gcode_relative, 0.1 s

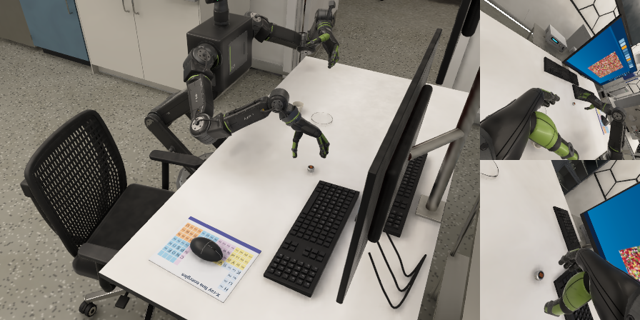R 579 -366 82, 18 -25 -95, 84 54 2, 78, tips 15 0 125, 21 93 125, 4 93 126, -12 94 122, -27 92 108. L 444 51 248, -18 -96 -22, -93 9 37, 96, tips 15 12 123, 21 -106 124, 4 -106 125, -13 -107 122, -28 -104 102. Camera 925 -1484 994, -37 68 -63, 88 48 0

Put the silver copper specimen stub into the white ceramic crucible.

T1 G91 G1 X1.2 Y6.8 Z-3.8 A-0.3 B0.3 C0.8 S78.9
